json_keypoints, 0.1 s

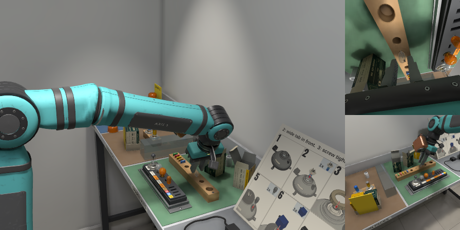R 624 234 65, -7 43 -90, -99 -16 0, 22. Camera 287 -698 636, 24 90 -36, 97 -25 2
{"arm": {"points": [632.4, 182.1, 172.7, 644.9, 237.1, 64.6, 602.9, 230.3, 64.7]}}

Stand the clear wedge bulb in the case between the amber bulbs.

{"arm": {"points": [632.4, 182.2, 159.2, 645.0, 237.1, 51.1, 603.0, 230.4, 51.2]}}
